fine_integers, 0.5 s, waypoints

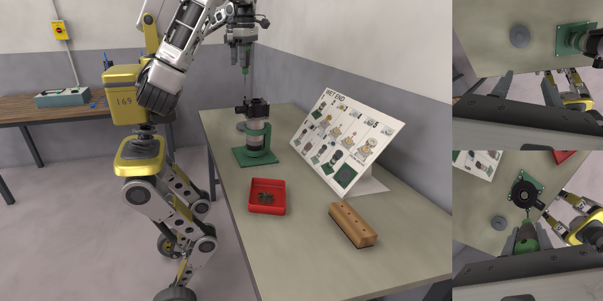R 357 80 397, 0 0 -100, -66 -75 0, 32. L 359 301 368, 0 0 -100, -31 -95 0, 58. Base. Camera 118 -868 565, 14 86 -49, 98 -17 -2
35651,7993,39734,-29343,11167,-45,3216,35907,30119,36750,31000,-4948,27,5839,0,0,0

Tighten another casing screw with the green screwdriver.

35679,8016,40442,-27342,15450,-43,2266,35963,30133,36718,30997,-4949,24,5839,-2,2,0
